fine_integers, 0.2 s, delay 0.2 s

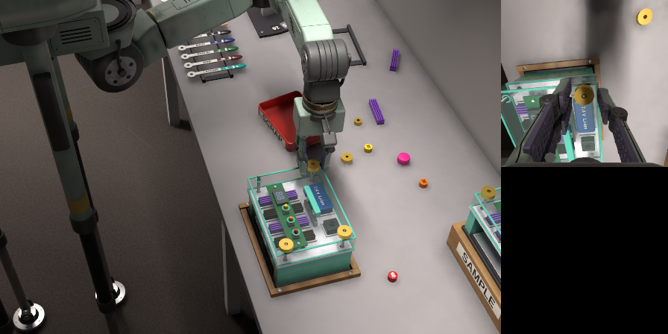R 562 -293 127, -1 0 -100, 99 -12 -1, 33. Base. Camera 164 -1179 1135, 20 65 -73, 96 -29 0
56199,-29305,12726,-23464,-20834,62,3330,0,0,0

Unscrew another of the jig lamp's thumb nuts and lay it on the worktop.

56198,-29305,12526,-23700,-20568,-2,3331,5,-2,0
